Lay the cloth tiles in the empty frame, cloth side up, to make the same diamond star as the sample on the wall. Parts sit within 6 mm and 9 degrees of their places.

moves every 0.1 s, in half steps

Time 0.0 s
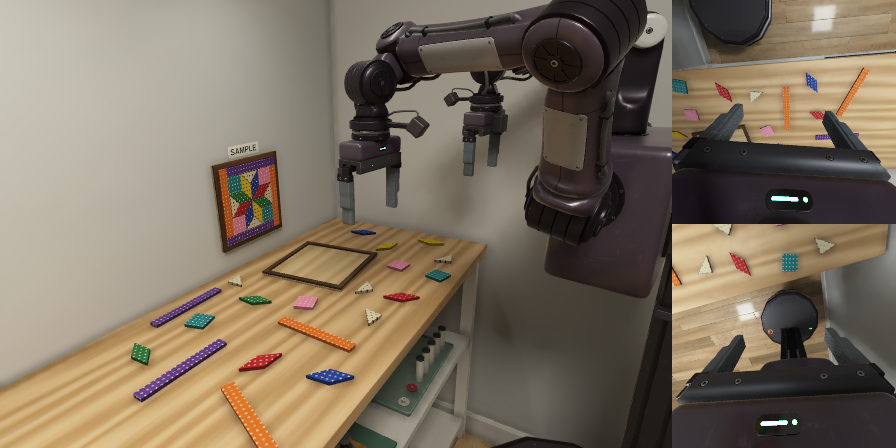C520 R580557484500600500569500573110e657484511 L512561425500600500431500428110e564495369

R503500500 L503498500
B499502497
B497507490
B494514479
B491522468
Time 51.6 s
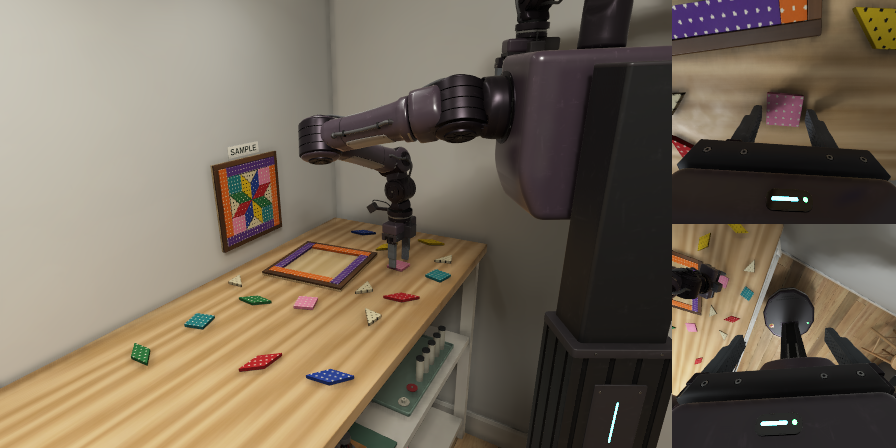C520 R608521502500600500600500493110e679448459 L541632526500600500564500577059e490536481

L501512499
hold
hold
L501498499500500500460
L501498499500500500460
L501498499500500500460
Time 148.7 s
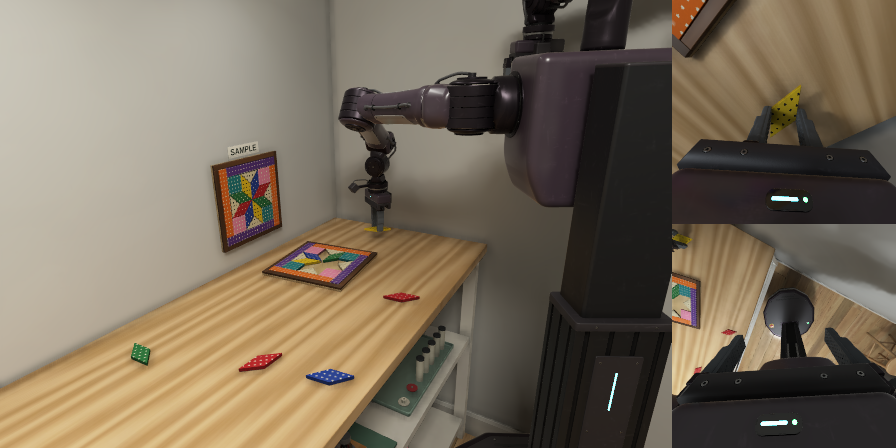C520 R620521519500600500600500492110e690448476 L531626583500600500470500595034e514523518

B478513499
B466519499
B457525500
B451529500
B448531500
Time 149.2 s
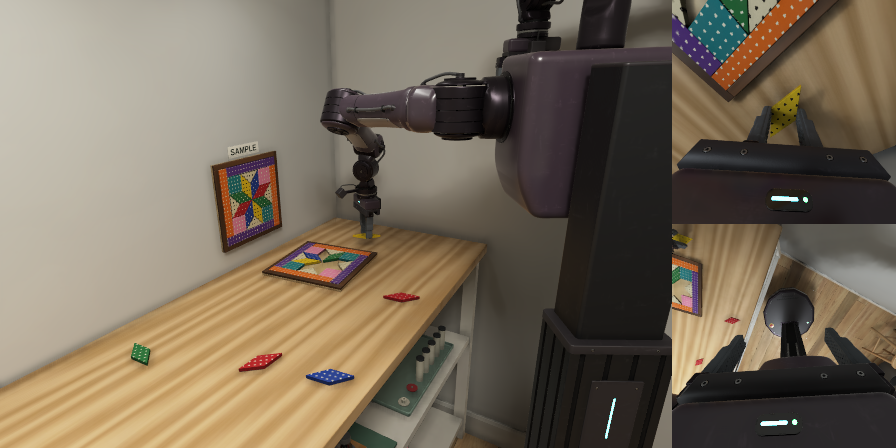C520 R607520500500600500600500492110e677448457 L519626565500600501470499595034e501523500

B447531500
B449530500
B453528499
B459524499
B468519500
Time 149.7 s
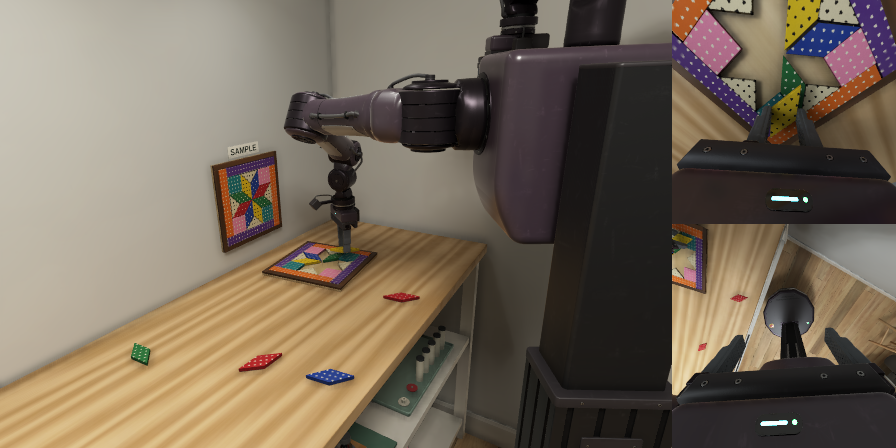C520 R589521475500600500600500492110e659448432 L501626539500600500471500596034e484523475

B478513500
B490506500
hold
hold
hold
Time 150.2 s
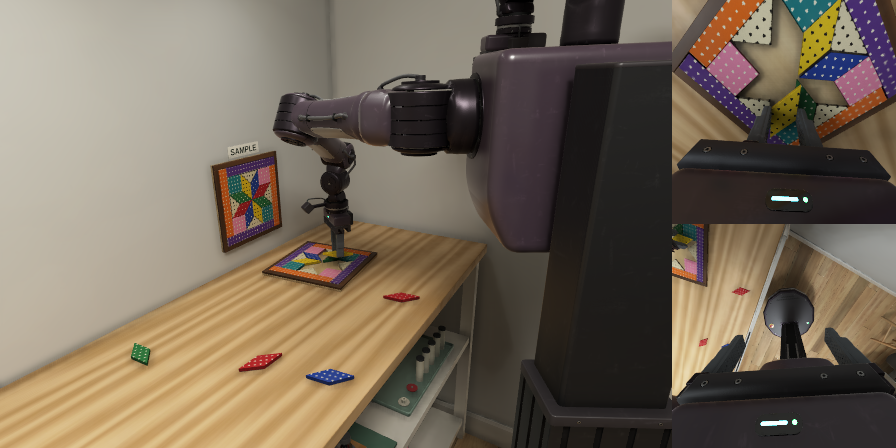C520 R586521471500600500600500492110e656448426 L498627535500600500470500596034e481523470

hold
hold
hold
hold
hold
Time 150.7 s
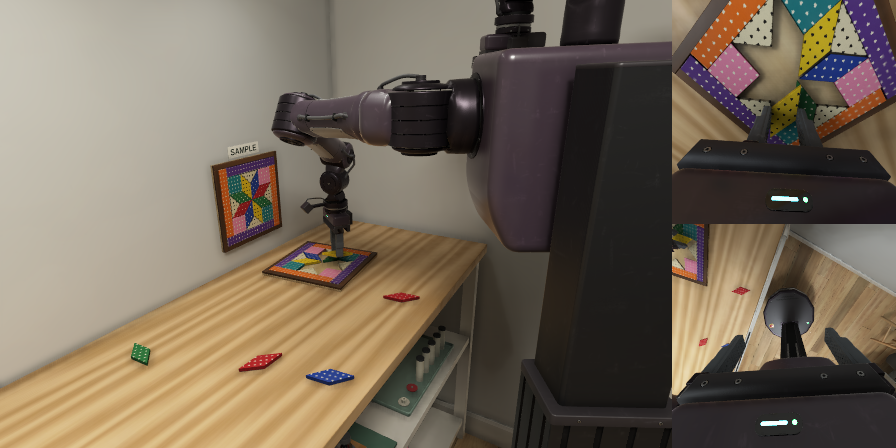C520 R585521470501600500600499492110e655448426 L497626534500600501470500596034e480523470

hold
L500506494
L499514490
L500514492
L502510496
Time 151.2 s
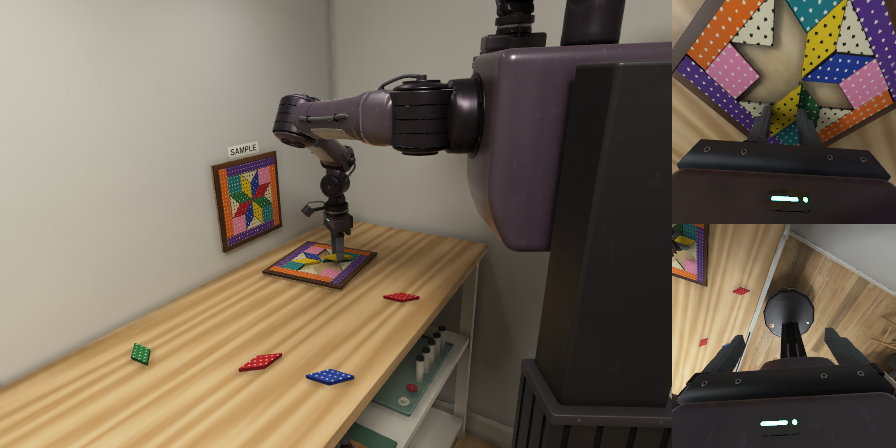C520 R585521470500600500600500492110e655448426 L497629533500600500471500596034e480524470

L500510497
L501510499
L503504497
L504500496500500500510
L504498496500500500505
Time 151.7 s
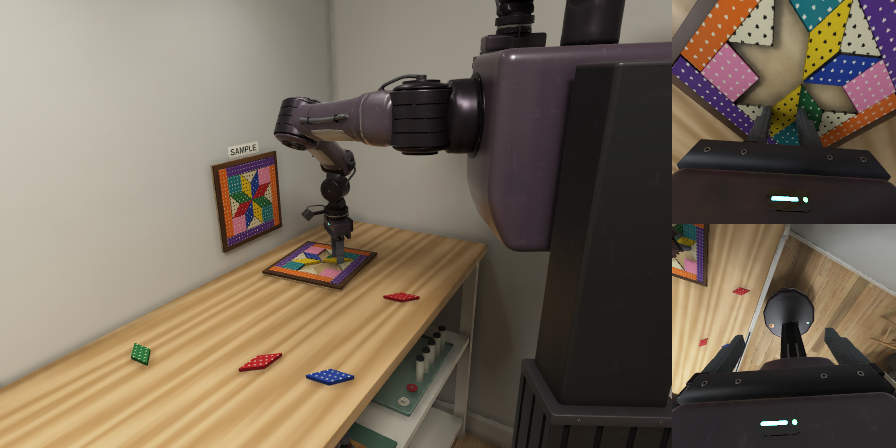C520 R585521470500600500600500492110e655448426 L497631533500600500470500596034e480526470

hold
hold
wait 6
L500498497
hold
hold
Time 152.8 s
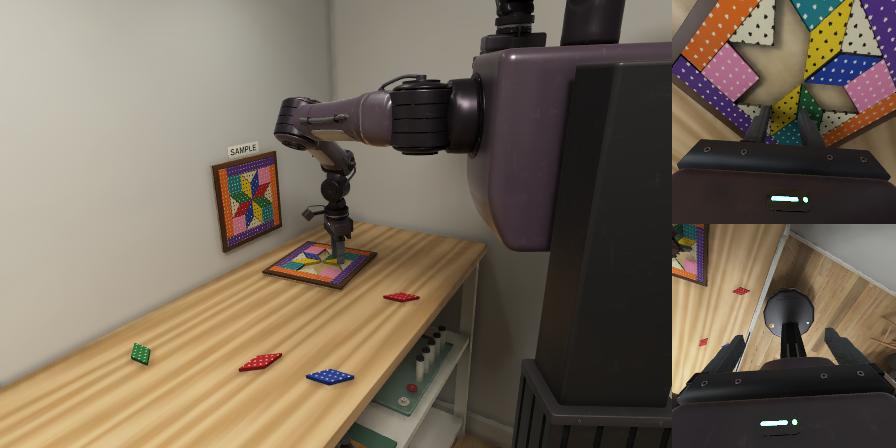C520 R585521470500600500600500492110e655448426 L497631533500600500470500596039e480526470

L502498496
hold
L503496495
L512486481
L528478462500500500506
L545478436
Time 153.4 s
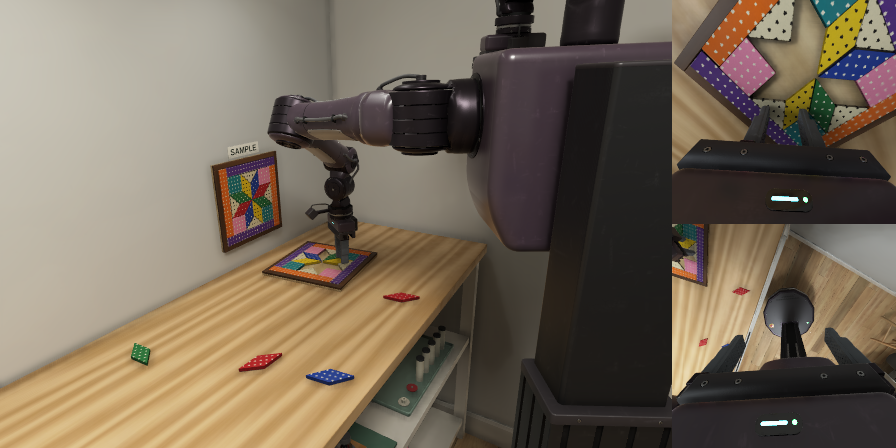C520 R585521470500600500600500492110e655448426 L501629527500600500470500596039e477524467

L557482414500502500500
L565486407
L565490407e481498476
L565496407e491500487
L566500409500502500500e495504491
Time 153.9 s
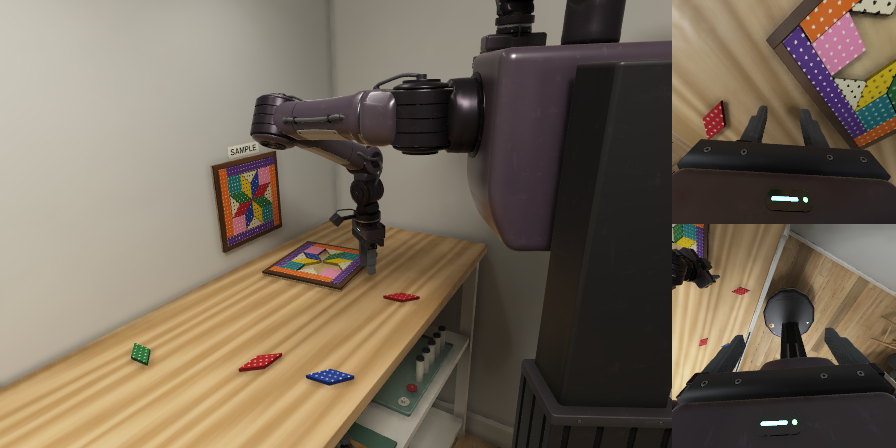C520 R585521470500600500600500492110e655448427 L518626503500600500471500596045e470523459

L566506409e497506497
L564510410
L556512418497502500500
L546512432
L534510454
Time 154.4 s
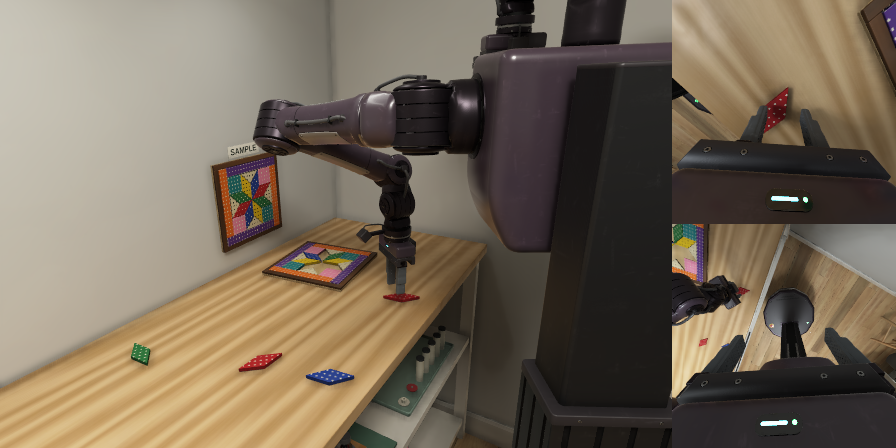C520 R586521470500600500600500492110e655448426 L533629482500600500473500596045e471526460

L521506470
L511502485
hold
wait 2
L501498499
L501500499
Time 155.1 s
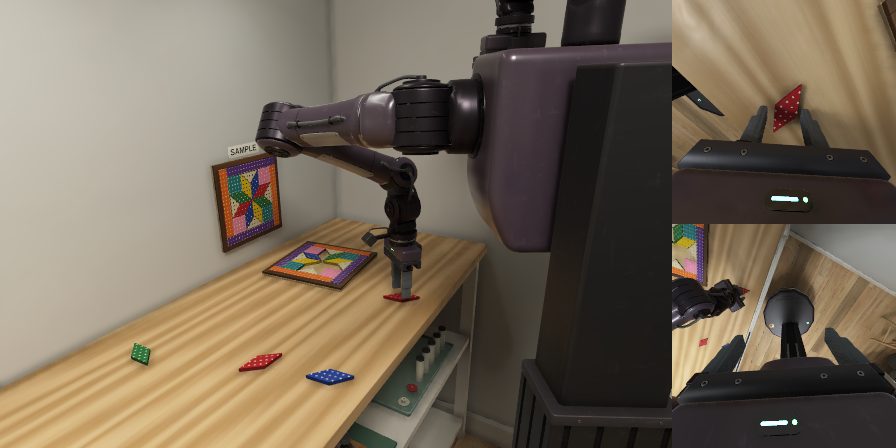C520 R585521470500600500600500492110e655448426 L535630479500600500473500596045e472527461

L503508500
L505514503
L505516503
L503514500500500500460
L501506499501500501460
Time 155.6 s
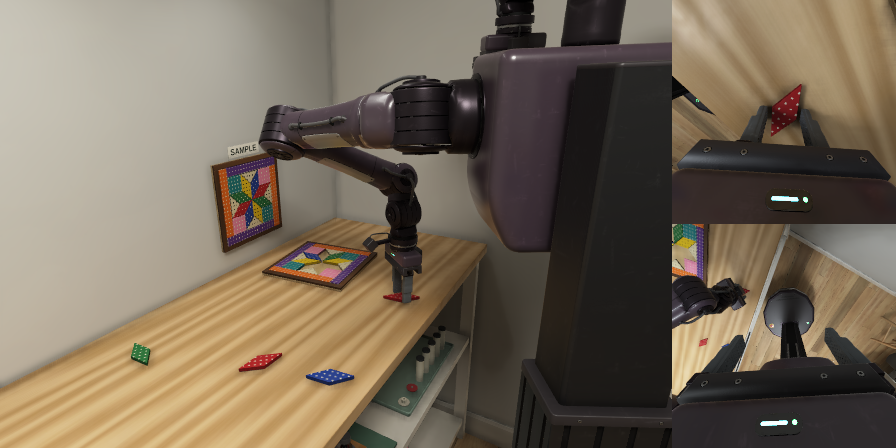C520 R585521470500600500600500492110e655448426 L536634480500600499473500596045e473529462

L501500499503498500460
L501498499501500499460
L500498497500500500490
L501498499500500500490
L501496499500500500490
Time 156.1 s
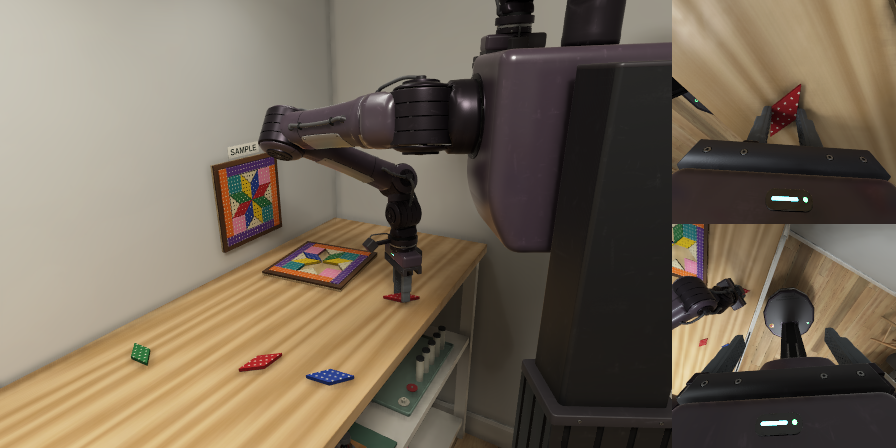C520 R585521470500600500600500492110e655448426 L536634480500600500473500596034e473529462

L499484501500498500500
L494472508500492500500
L482470524500480500500
L468474545500468500500
L450480567500454500500e489480488
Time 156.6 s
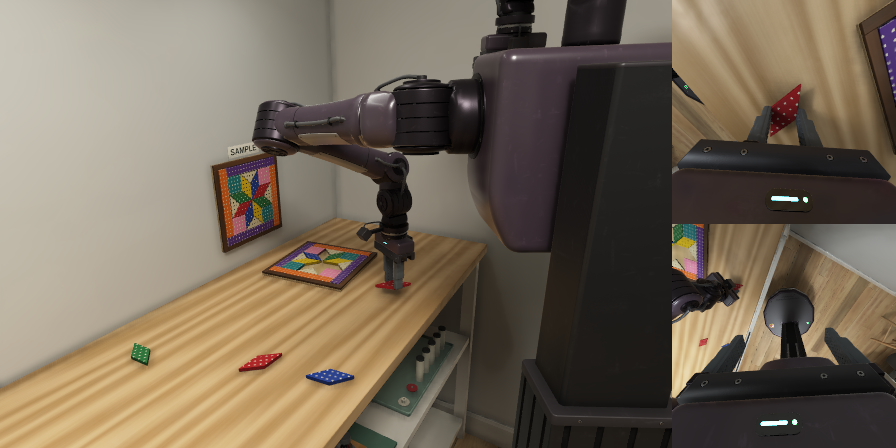C520 R585521470500600500600500492110e655448426 L530628488500600500455500589034e471526459

L439486582500442500500e493484493
L434492588501438501500
L434498588500438503500
L434498588501438501500
L436498587501438501500
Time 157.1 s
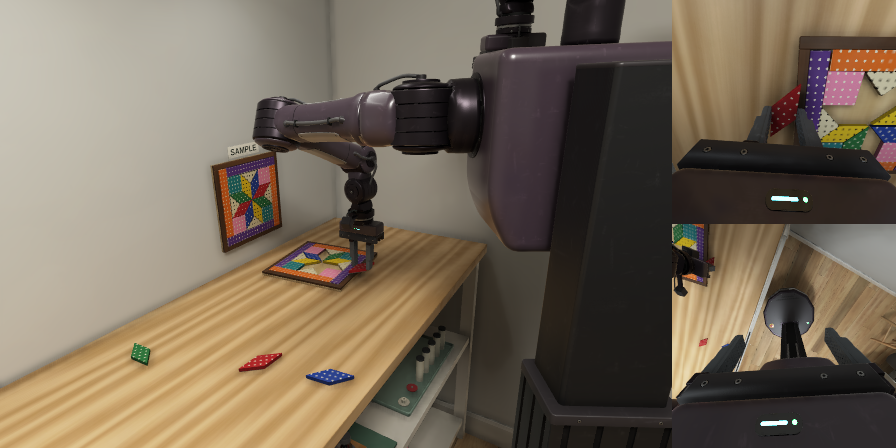C520 R585521470500600500600500492110e655448426 L511627513500600500413500549034e471525459

L434498588500438500500
L434498588500438500500
L434498588501438501500
L436502584501438501500
L443506575501446501500e557514551
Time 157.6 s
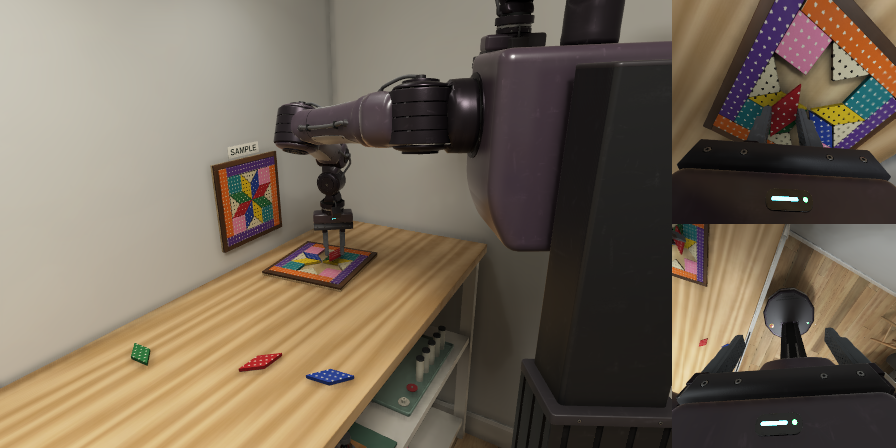C520 R585521470500600500600500492110e655448426 L493627537501600499400501492034e480528469

L453508564501456501500
L466506546503468503500
L479504524501480501500
L490500509501490501500
hold
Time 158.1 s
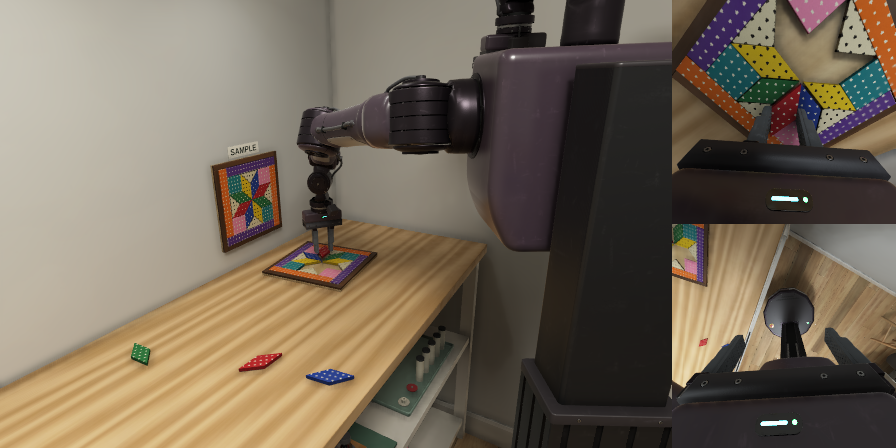C520 R585521470500600500600500492110e655448426 L486629546500600500404500470034e491531477

hold
L502498496
hold
L503500497
L500502497
L500506497
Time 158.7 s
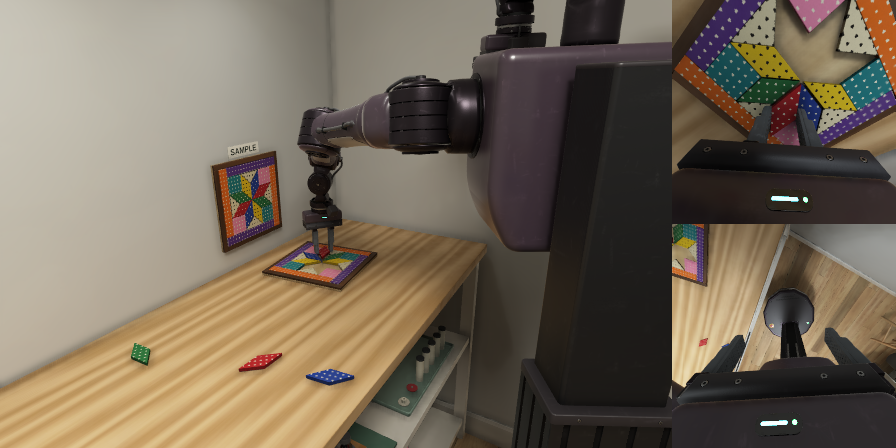C520 R585521470500600500600500492110e655448426 L486630546500600500404500471034e491532477

L502508496
L503506497
L504502499500500500510
L504498499500500500505
hold
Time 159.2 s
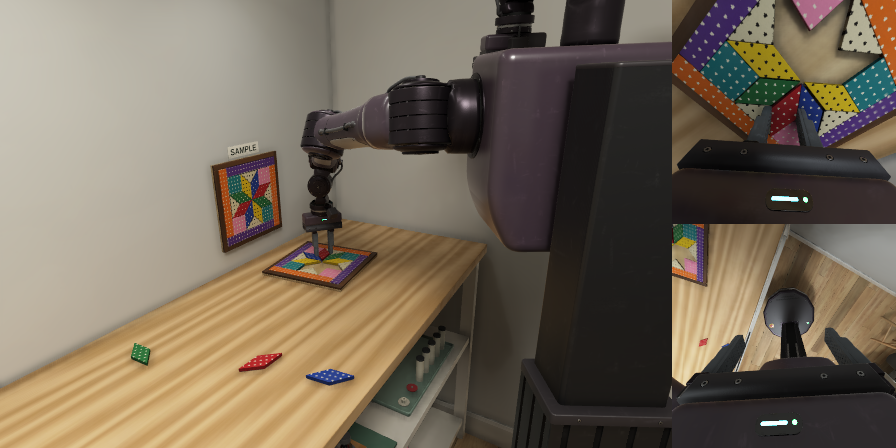C520 R585521470500600500600500492110e655448426 L486632546500600500404500471034e493533478

hold
hold
hold
hold
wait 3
L502496493
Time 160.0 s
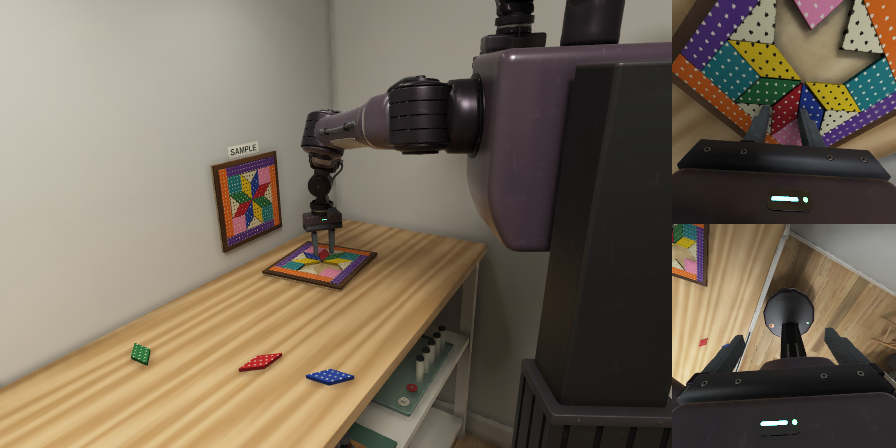C520 R585521470500600500600500492110e655448426 L486632547500600500404500471039e493533478

hold
hold
hold
L488488478
L471478459500500500506
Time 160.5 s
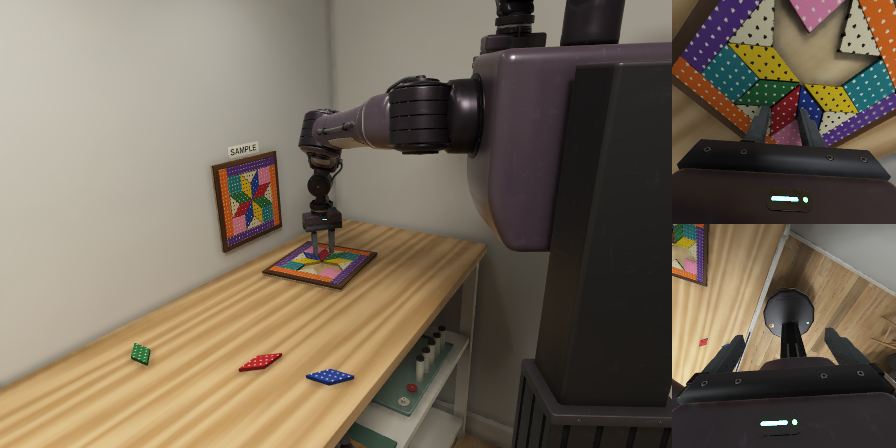C520 R586521470500600500600500492110e655448426 L486631545500600500404500471039e490532476

L448476433
L434480414
L426486405
L427490407500502500500e438480421
L430496407500502500500
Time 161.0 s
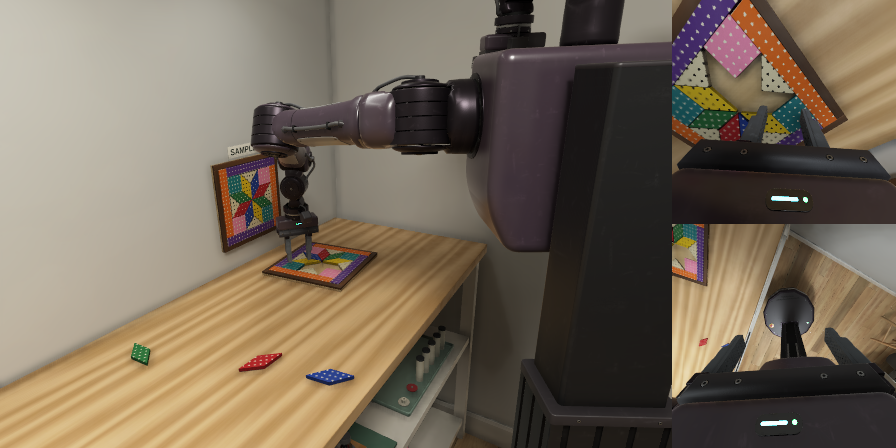C520 R585521470500600500600500492110e655448426 L467627523500600500404500471045e468526456

L430496410
L427498407
L426498405
L427498407500502500500
L427498410
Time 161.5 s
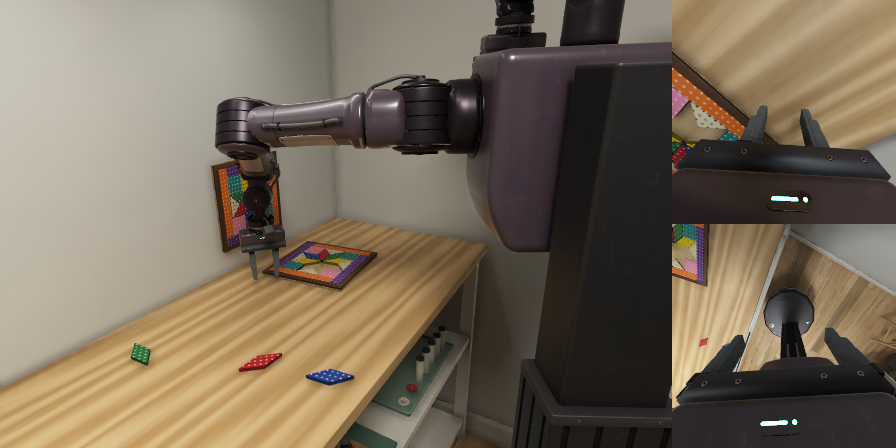C520 R585521470500600500600500492110e655448426 L447626498500600500404500472045e458523433

L427498410
L429498408
L429498408
L427498407
L427496407500502500500e500494457
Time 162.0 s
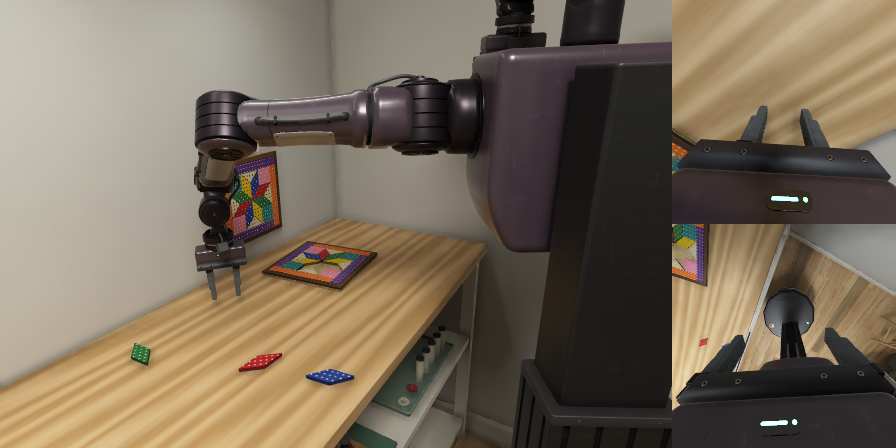C520 R585521470500600500600500492110e655448426 L427627473500600500404500472045e456520415

L427498407e502498463
L427498410
L427498410
L427502407
L430508410
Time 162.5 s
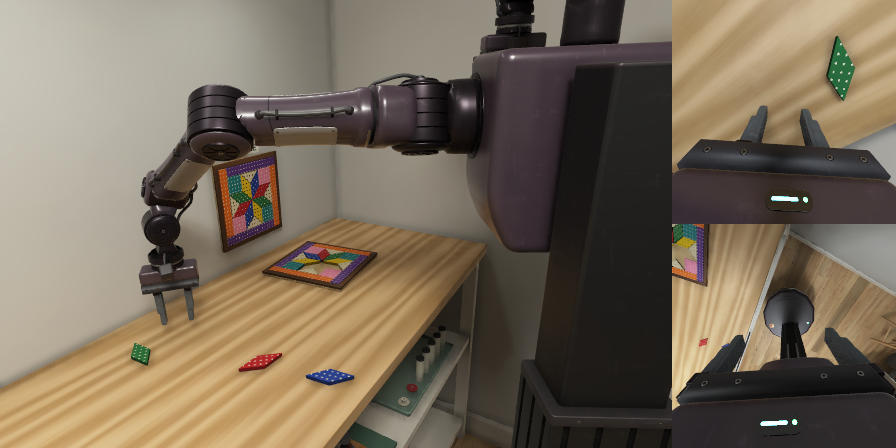C520 R585521470500600500600500492110e655448426 L406627448500600500404500473045e457518408

L436512420
L447510435
L464506454500502500500
L480504469
L492500485
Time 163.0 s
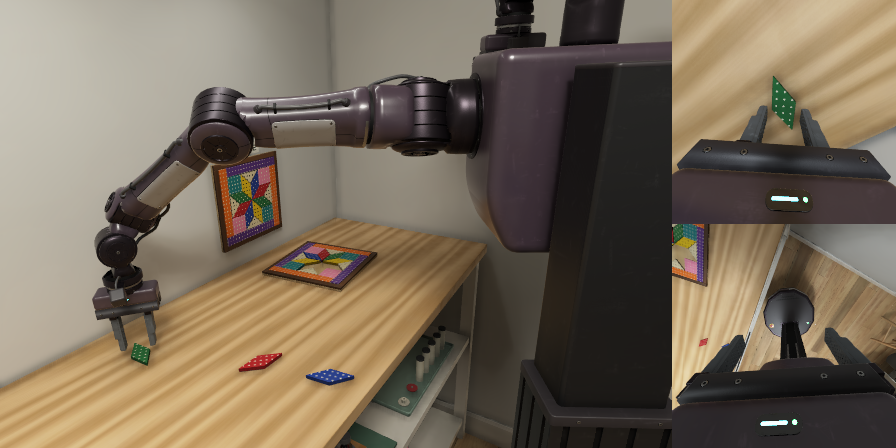C520 R585521470500600500600500492110e656448426 L393630433501600500403501474045e456520412

hold
hold
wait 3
L503498500
L504498502
L506498500
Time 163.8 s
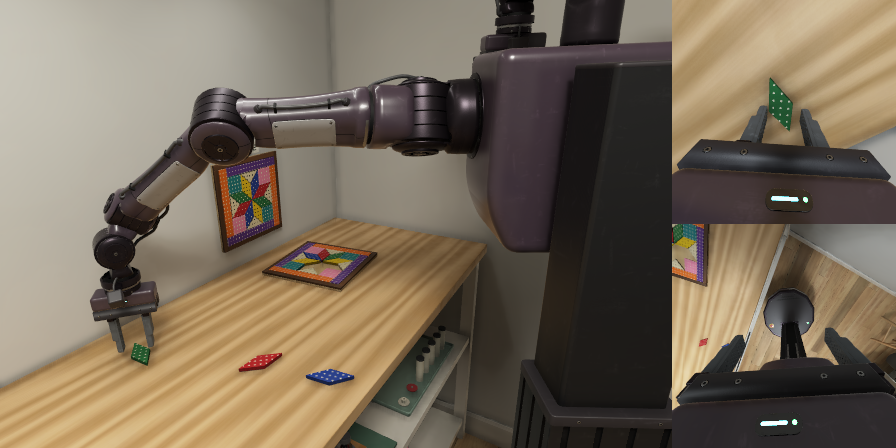C520 R585521470500600500600500492110e655448426 L393630433500600500403500474045e456520412

hold
hold
hold
L506506497501498501500
L510514496
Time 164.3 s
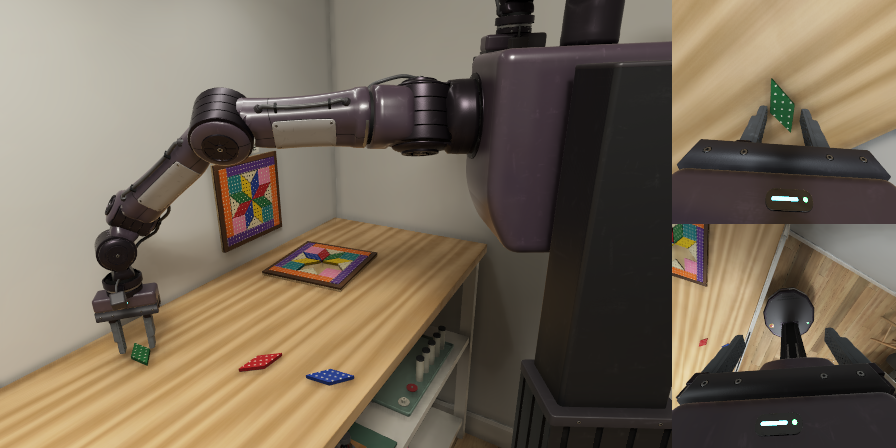C520 R585521470500600500600500492110e655448426 L394632433500600500404500473045e456520411

L510514496500498500500
L504510496500498500460
L503504497500500500460
L503498497500500500460
hold
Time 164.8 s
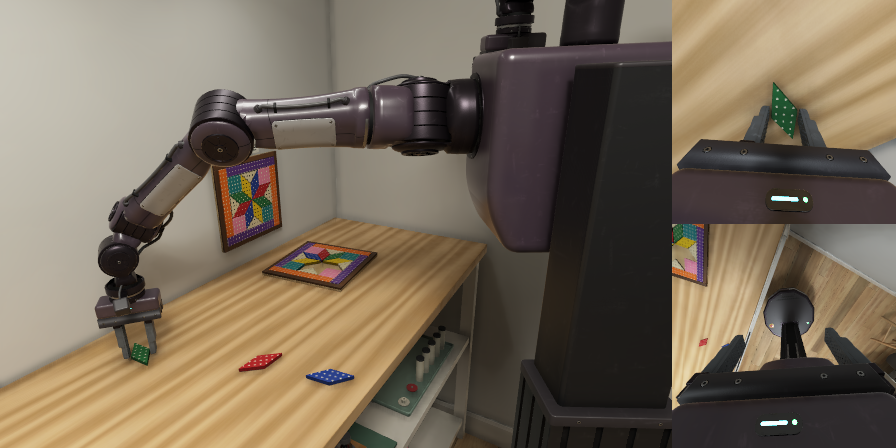C520 R585521470500600500600500492110e655448426 L394634432500600500404500472034e456520412

L503496497500500500461
hold
L503496500
L505484503500502500500
L511470506500504500500
L527468521500512500500
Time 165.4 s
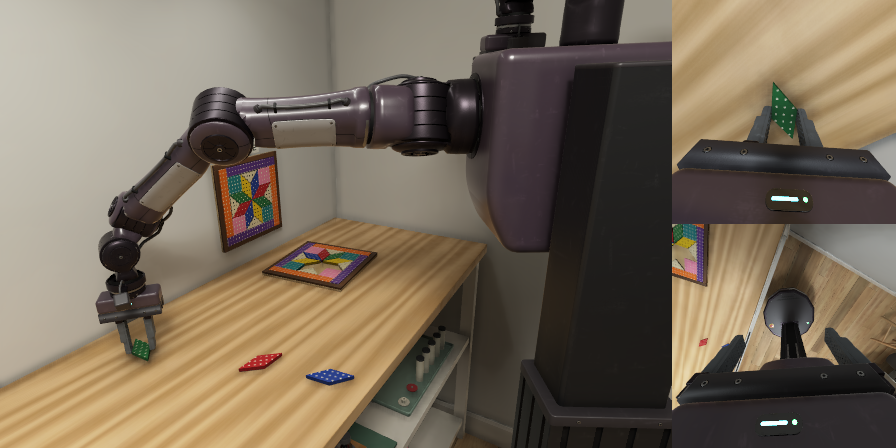C520 R585521470500600500600500492110e655448426 L395631433500600500403500474034e456519410

L546472545500522500500
L563478567500532500500
L575486581500538500500
L579492588500542500500
L579496588500542500500
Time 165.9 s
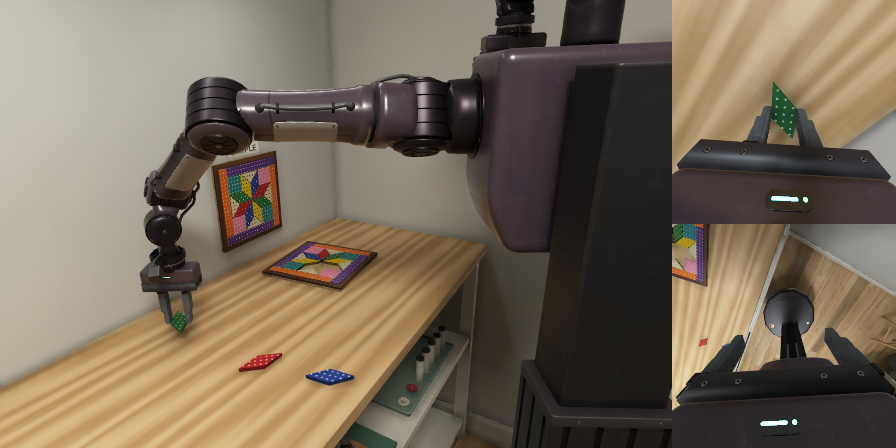C520 R586521470500600500600500492110e655448426 L411626452500600500400500505034e457516407

L579498588500542500500
L580500587501542499500
L580498587501542499500
L580498587500542500500
L579498588500542500500
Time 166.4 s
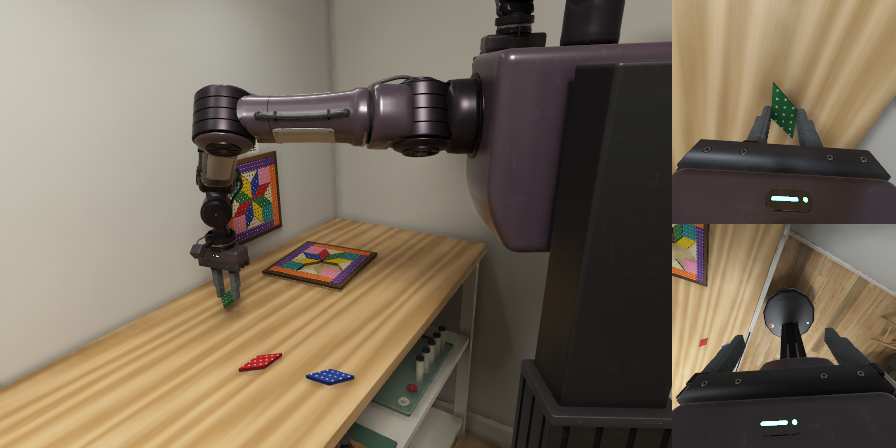C520 R585521470500600500600500492110e655448426 L433626477500600500410500543034e456518417

L580498587500540500500
L579498585500540500500
L577498586500542500500
L579498588501542499500
L579498588501542499500e524518581
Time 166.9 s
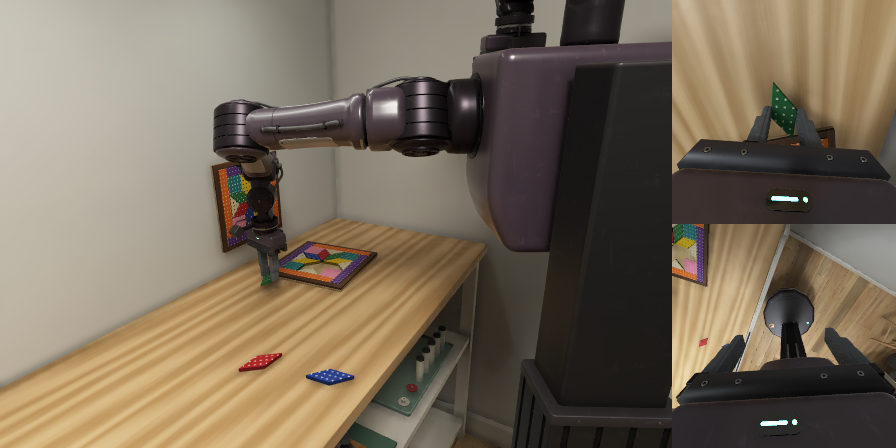C520 R585521470500600500600500492110e655448426 L454627501500600500434500575034e459525434

L580500587500542500500
L577498586501540501500
L568506573501536501500
L556510560501530501500
L540508542500520500500
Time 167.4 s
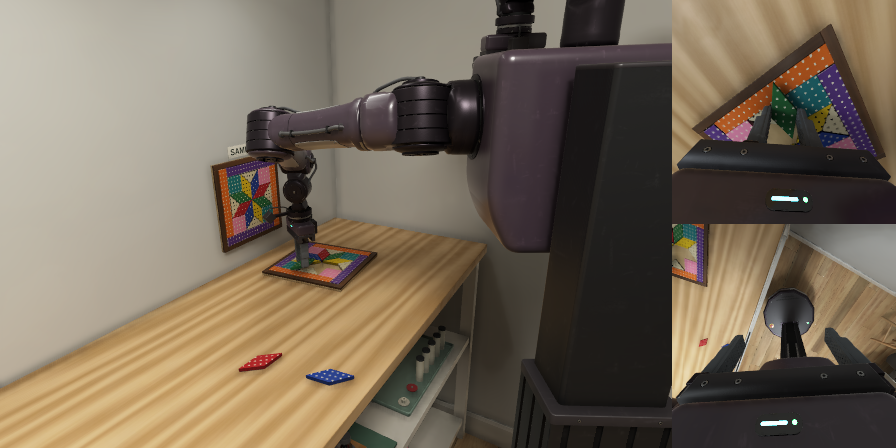C520 R586521470500600500600500492110e655449426 L473628523500600500465500593034e468529455

L525504525500512500500
L514502509
hold
hold
hold
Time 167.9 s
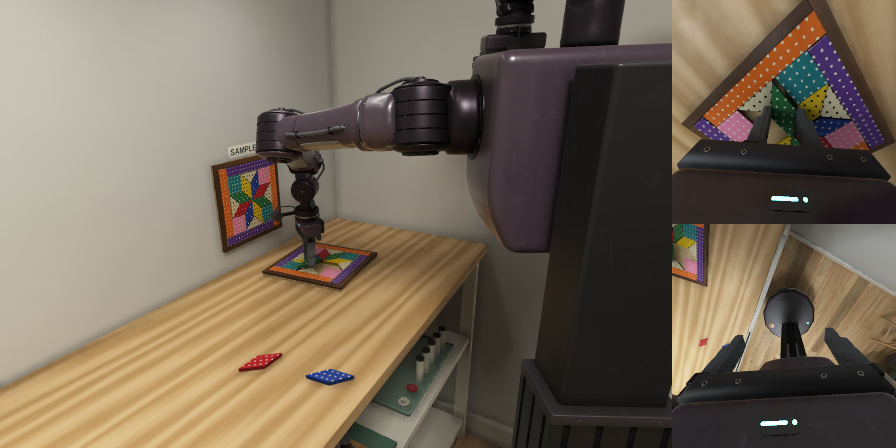C520 R585521470500600500600500492110e655449426 L477629527500600500470500595034e471530459

L501498499
L501498499500502500500
hold
L500500497
L500504497
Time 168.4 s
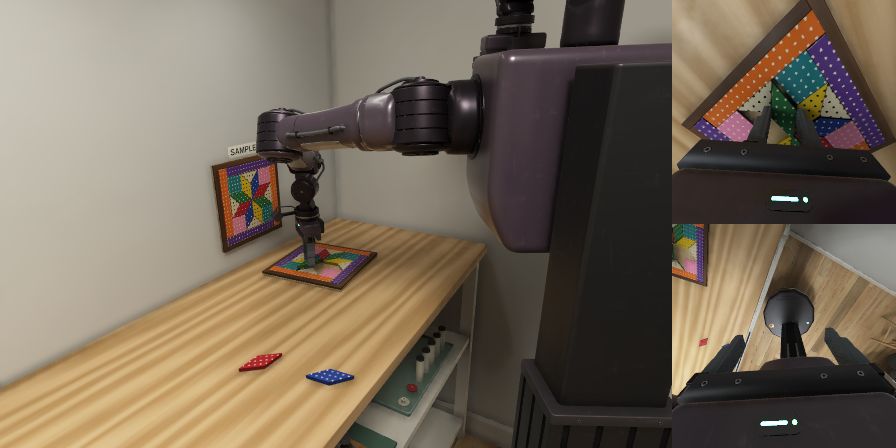C520 R585521470500600500600500492110e655449426 L476629527500600500470500596034e471530459

L500508497
L500508497
L500504494
L500500494500500500510
L500498497500500500505
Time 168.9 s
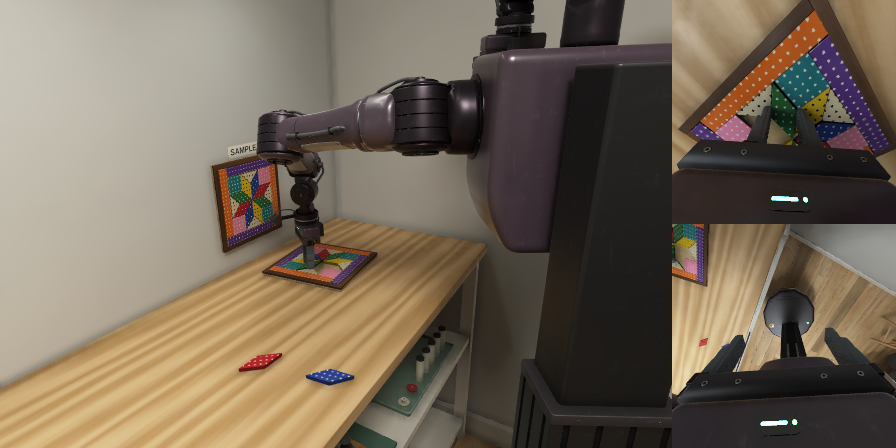C520 R585521470500600500600500492110e655449426 L476632527500600500470500596034e472531459

hold
hold
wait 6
L500498497
hold
hold
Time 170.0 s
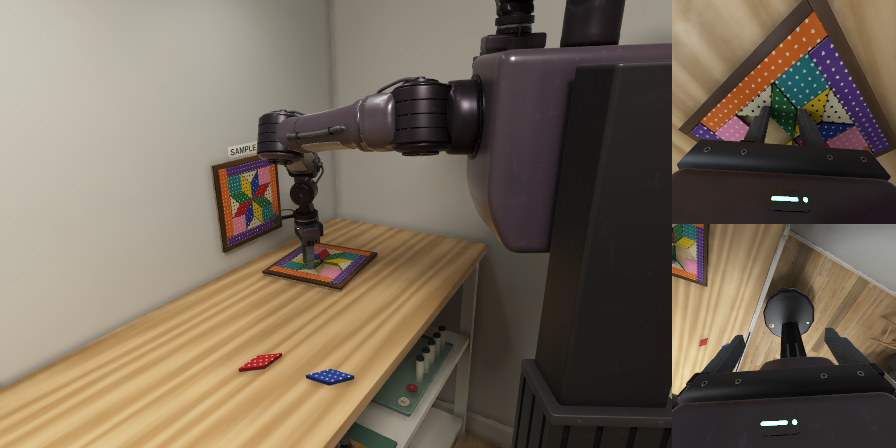C520 R585521470500600500600500492110e655449426 L476632527500600500471500596039e472531459

L497488476501502501500
L492478449501502501506
L486476418501504499500
L482480396501506499500
L481486386500506500500
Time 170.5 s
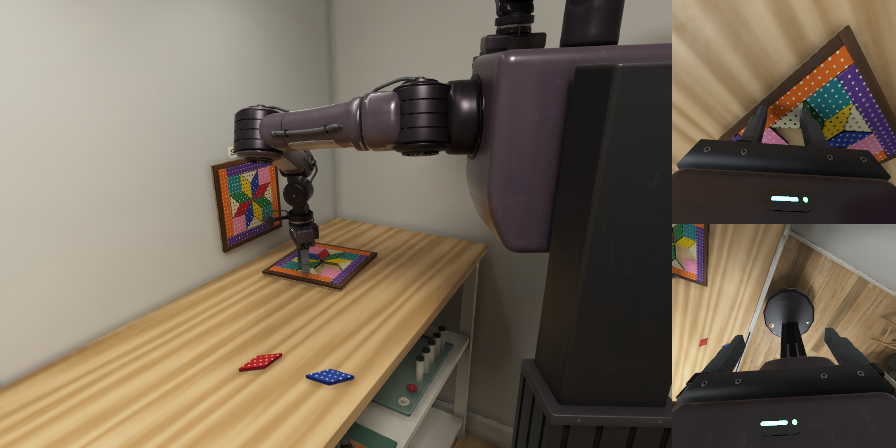C520 R585521470500600500600500492110e655449426 L472627510500600501473499596045e462527443

L482490384499506499500
L481496386499506499500
L481498386500506500500
L481498386500506500500
L481498386500506500500
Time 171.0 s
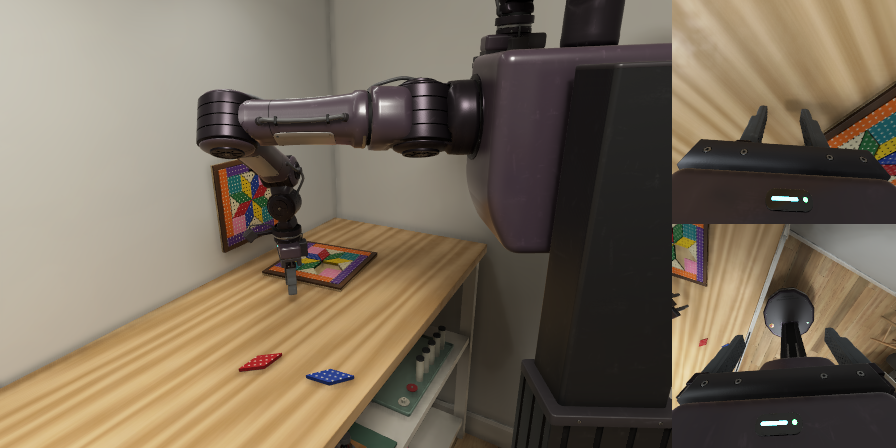C520 R585521470500600500600500492110e655449426 L467626479500600501479499598045e456519416

L481498386499506501500e506468411
L481498386497506500500e513470413
L481498386499506499500e520466412
L480500384500504500500e527460414
L481504386500504500500e531460424
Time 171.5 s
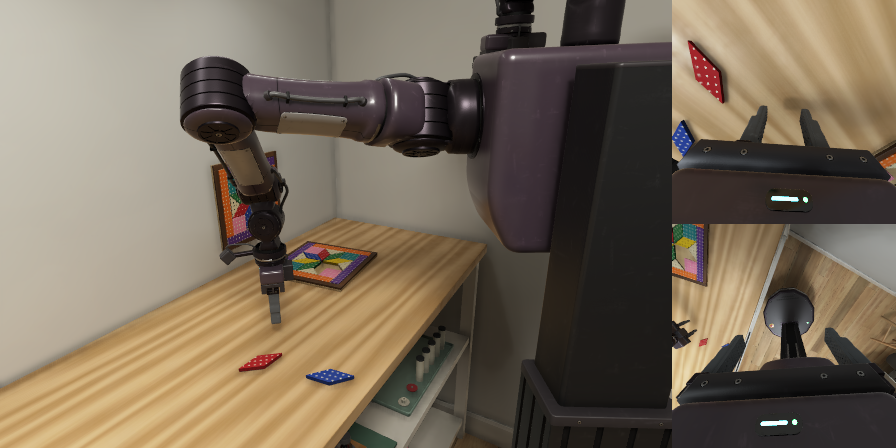C520 R585521470500600500600500492110e655448426 L461626448500600500484500599045e461509391

L481510388500506500500e532464439
L484512401500506500500e528470453
L486512416500504500500e523478466
L489508440e517486477
L494506463500502500500
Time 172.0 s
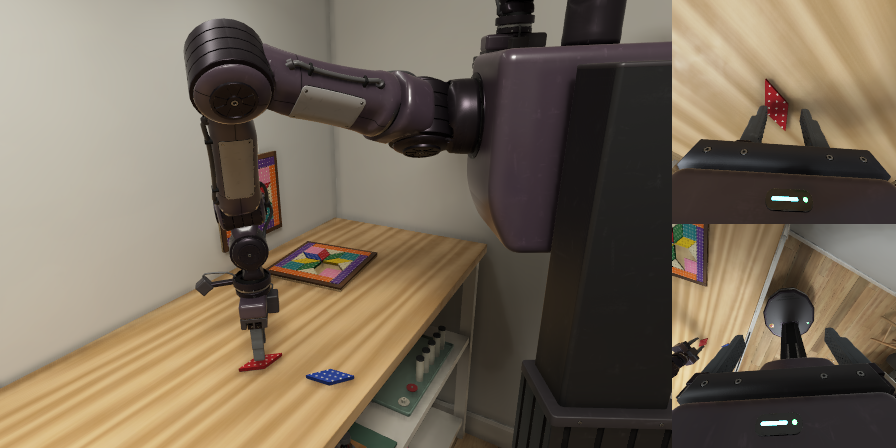C520 R585521470500600500600500492110e655448427 L457630424500600500488500599045e468501379

L498502483
hold
L501498499
hold
L501500499
L504508499
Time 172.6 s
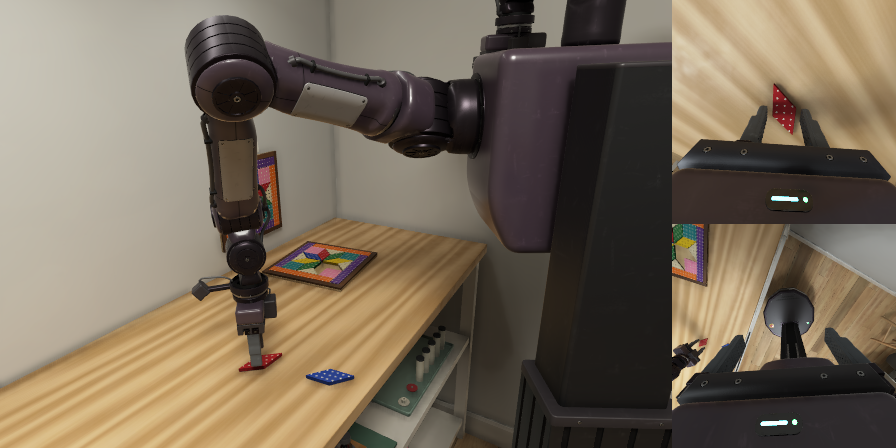C520 R585521470500600500600500492110e655448427 L456630422500600500489500599045e469501378

L508514500500498500500
L508516500
L504514499
hold
hold
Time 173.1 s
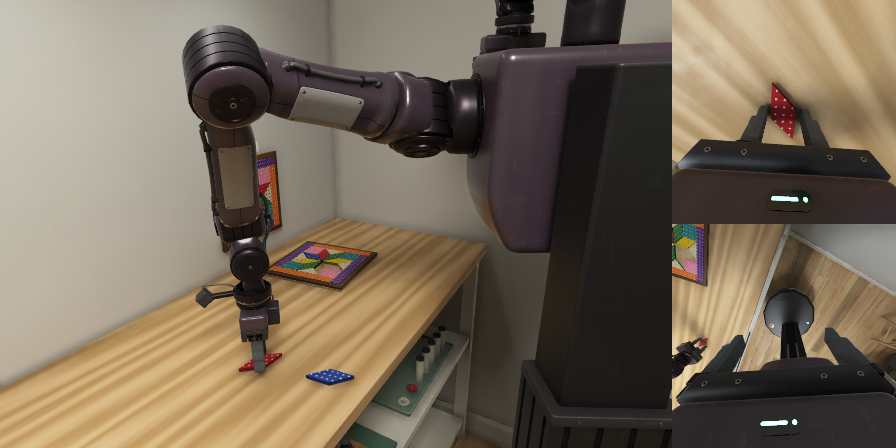C520 R585521470500600500600500492110e655448426 L457634422500600500488500599045e467503380

L503498497500500500460
L503498497500500500460
L501498499500500500460
hold
L500498497501500501465
hold
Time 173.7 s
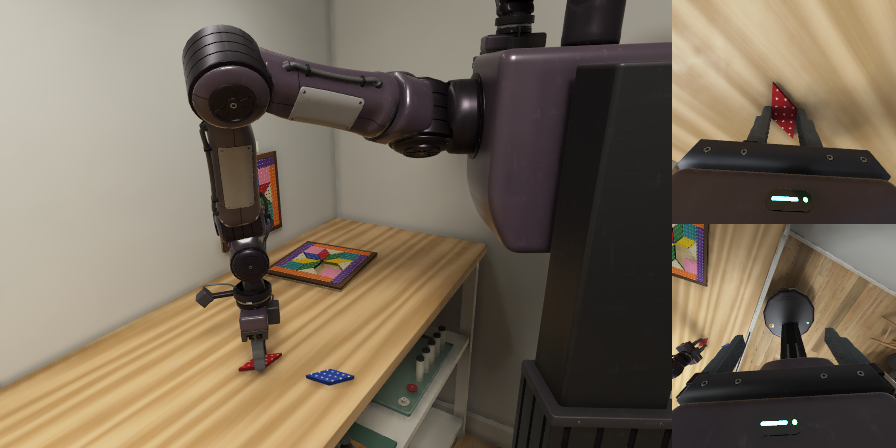C520 R585521470500600500600500492110e655448426 L457634422500600500488500599034e467503380

L503496497
L504484502500498500500
L504472510500496500500
L510470532500492500500
L517474555500486500500e489514512
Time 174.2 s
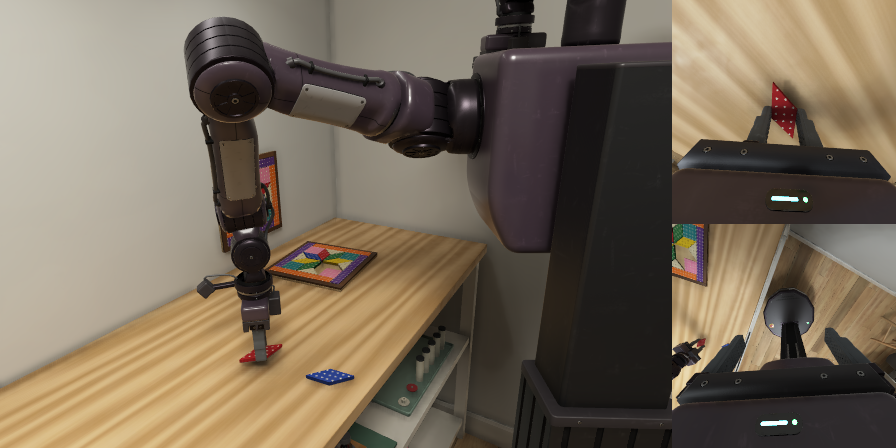C520 R585521470500600500600500492110e655448426 L458629425500600500485500599034e468501379

L524482581500478500500e477530528
L529488598500472500500e468540548
L530492605500470500500
L530496605500472500500
L531498604500472500500
